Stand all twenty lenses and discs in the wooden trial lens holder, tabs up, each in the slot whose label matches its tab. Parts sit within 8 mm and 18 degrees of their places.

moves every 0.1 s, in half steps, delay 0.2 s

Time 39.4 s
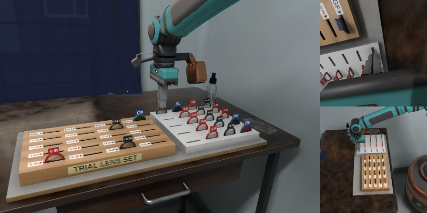C521 R507569436500600500459500591002

R502468499
R501442494
R499424486
R496416455
R492422421
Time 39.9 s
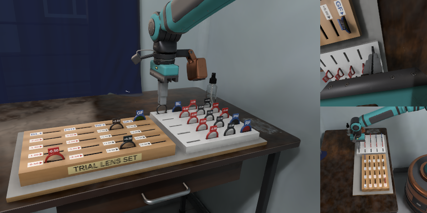C521 R507565436500600500459500591002

R488442390
R485464373
R483482367
R484494368
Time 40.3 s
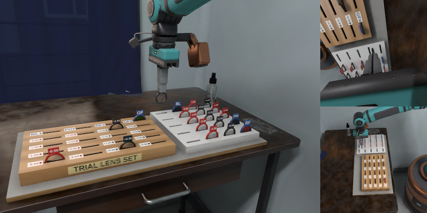C521 R505552423500600500459500591002

R487500379
R488502393
R491506413
R493508435
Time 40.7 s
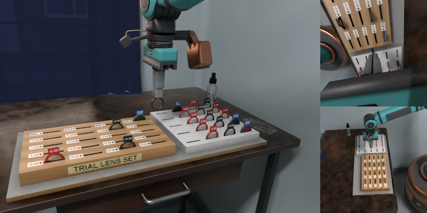C521 R503551402500600500459500591002

R495508458
R498506478
hold
R502500496
